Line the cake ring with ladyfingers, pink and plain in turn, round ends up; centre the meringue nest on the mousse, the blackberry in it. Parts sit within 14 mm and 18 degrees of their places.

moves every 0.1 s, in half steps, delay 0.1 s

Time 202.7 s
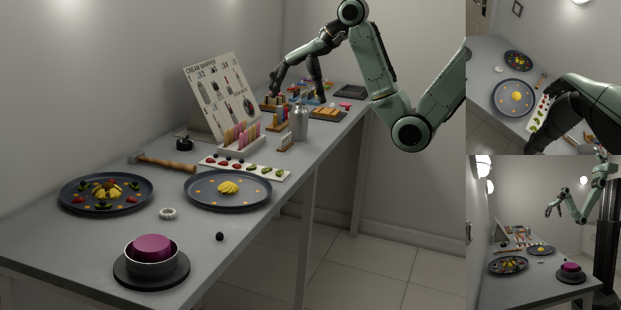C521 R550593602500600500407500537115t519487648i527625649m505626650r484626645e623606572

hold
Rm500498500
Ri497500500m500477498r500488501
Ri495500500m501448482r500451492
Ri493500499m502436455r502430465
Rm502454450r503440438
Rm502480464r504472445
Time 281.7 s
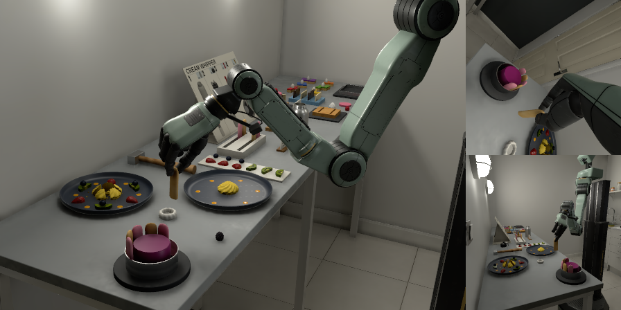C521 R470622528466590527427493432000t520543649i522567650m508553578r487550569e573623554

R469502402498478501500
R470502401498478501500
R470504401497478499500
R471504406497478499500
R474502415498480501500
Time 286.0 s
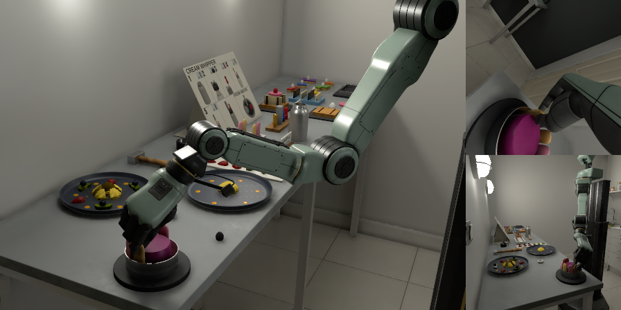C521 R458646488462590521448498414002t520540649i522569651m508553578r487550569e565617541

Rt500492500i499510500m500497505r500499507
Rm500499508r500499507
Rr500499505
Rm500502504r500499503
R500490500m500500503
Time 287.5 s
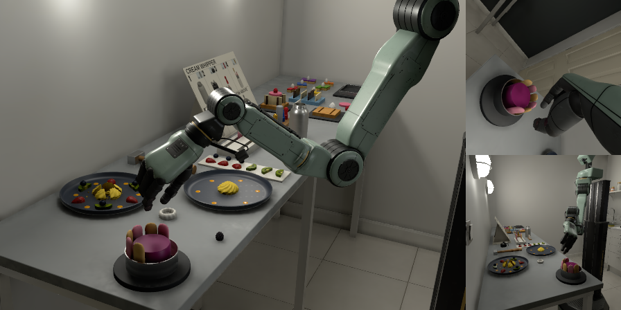C521 R466633518466590527432496427015t520532649i521580651m508552589r487548579e574624553

R524498605500522500500
R524500605500522500500
R522498606502522499500
R524498605502522499500
R524500605500522500500
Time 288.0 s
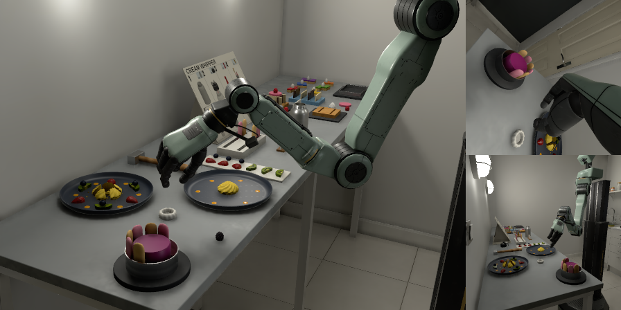C521 R474632549473590534417496444015t520532649i521580651m508552589r487548579e582628562

R522500606500522500500
R524500605502522499500
R524500605502522499500
R523500603502522499500
R523498603500520500500
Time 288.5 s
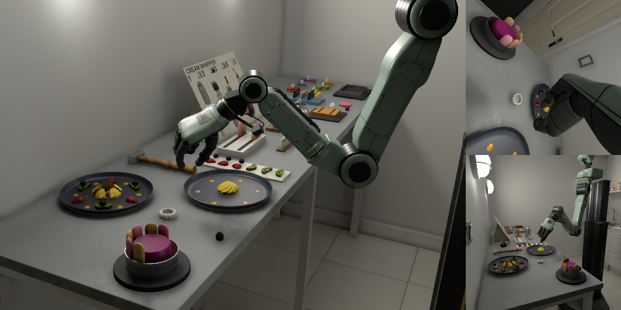C521 R481632578480590538408495462015t520532649i521580651m508552589r487548579e588630569

R523500603500520500500
R523500603503522501500
R523500603503522501500
R523500603500522500500
R523500603500522500500
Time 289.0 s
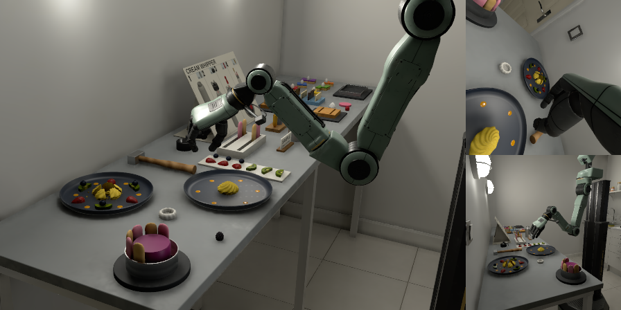C521 R487632604486590540402495479015t520532649i521580651m508552589r487548579e591631575

R523500603503522501500
R522500601503520501500
R522500601503520501500
R523502603500522500500
R523502603500522500500
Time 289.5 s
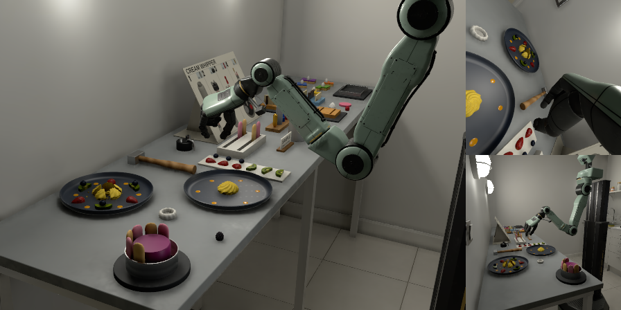C521 R494632633494590542400494499015t520532649i521580651m508552589r487548579e590630582

R523502603503520501500
R523502603503520501500
R523502603501522502500
R525504602501522502500
R523504603503520501500
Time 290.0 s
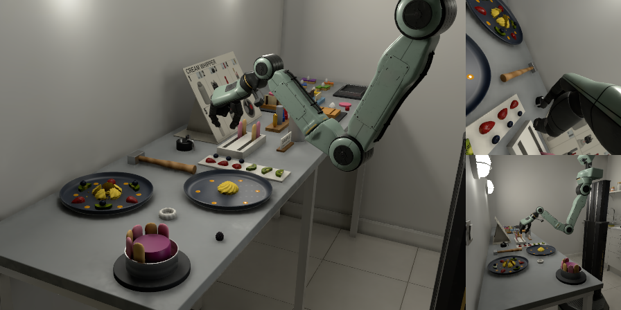C521 R502633662502591542402493519015t520532649i521580651m508552589r487548579e587627592

R523504603502520499500
R522502601503522501500
R522502601501522502500
R523502603501520502500
R521508597503520501500
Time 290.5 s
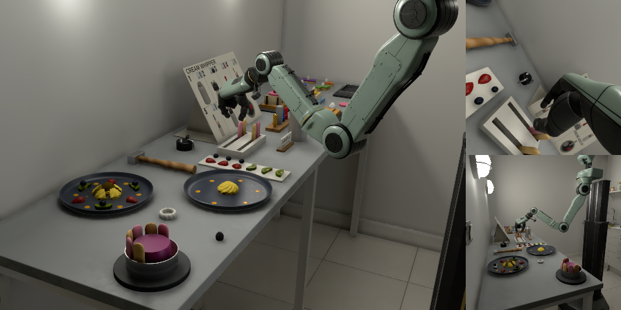C521 R510634693511591541408493540015t520532649i521580651m508552589r487548579e584621605

R518516587503518501500
R512522563503512501500
R505526532503506501500
R501522509
R500510500
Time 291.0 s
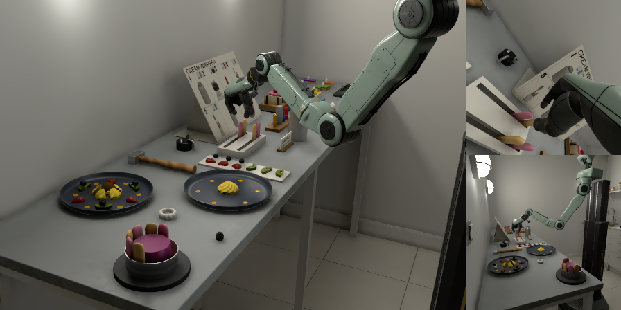C521 R513640708515590540413492549015t520532649i521580651m508552589r487548579e583619610

R499502498500500500500
hold
hold
R499502498t500502500i500498500
R499514498t500505500i500494500
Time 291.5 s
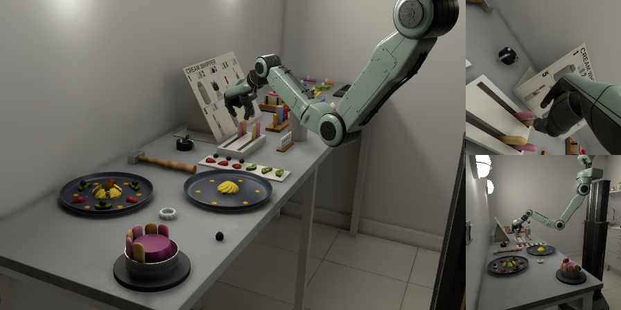C521 R513640708515590540413492549015t520532649i521580651m508552589r487548579e583619610

R497528499t500506500i501493500
R498532501500502500500t500506500i501493500
R500528500t500506500i501493500
R500520500t500506500i501493500
R500510500t500506500i501493500
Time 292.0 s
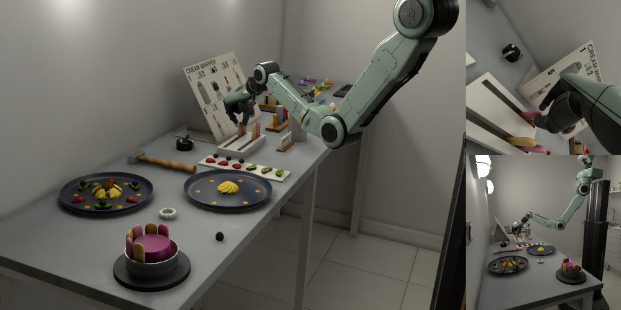C521 R513647708515590540413492549000t520541649i522569651m508552589r487548579e584620609

R502504499t500506499i501493499
Rt500503498i500495498
Rt501507497i501492497m500500497r500500497
Ri501493497m500499496r500500496
R500498500t501508498i501493498
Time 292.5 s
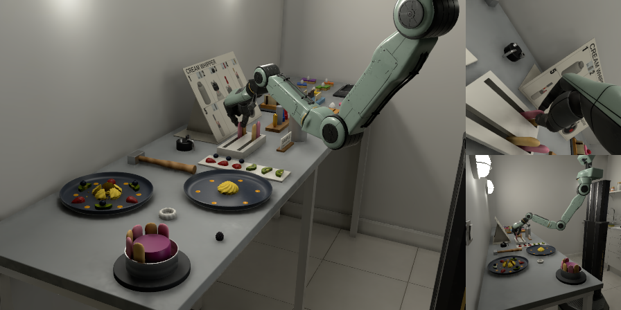C521 R513648707515590540413492549000t520542649i522567651m508552588r487548578e584620609

R500486500m500500496r500500497
R500468500m500500496r500500497
R500444500
R499424498m500500496r500501497
R497418490500496500500
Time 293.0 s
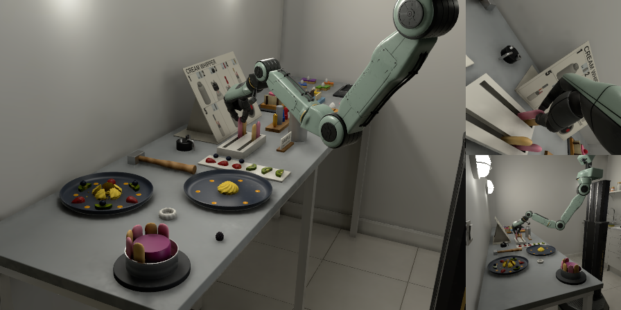C521 R513639707515590540413492549000t520543649i522567651m508551582r487549573e582618611

R494422475500492500500
R489440448500486500500m500501498r500501498
R486462419499478498500
R483482403499472498500
R480492398500472500500
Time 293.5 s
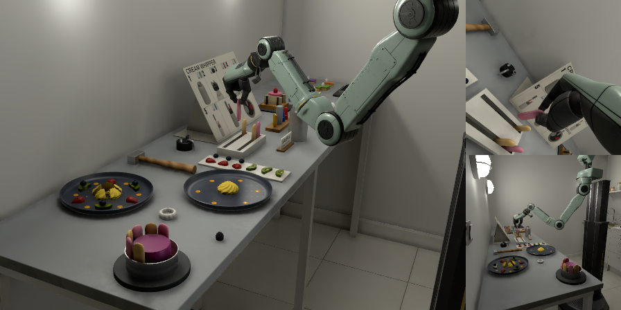C521 R509622691508590543406492534000t520543649i522567651m508553578r487550570e582620607

R481498395500470500500
R481500395497470499500
R481500395497470499500
R481500395497470499500
R482500397497470499500
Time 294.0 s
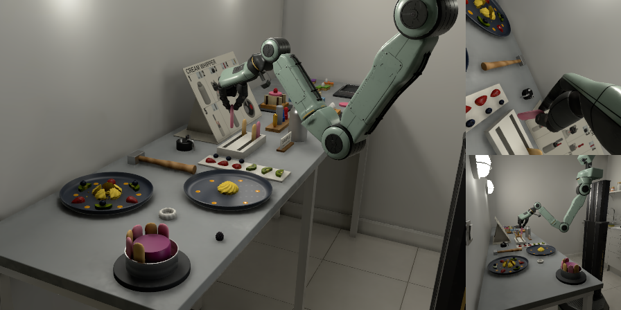C521 R504621665497590544401492510000t520543649i522567651m508553578r487550570e585625596

R481502395497470499500
R479502396499470498500
R479500396499470498500
R481500395498468501500
R482502397498468501500
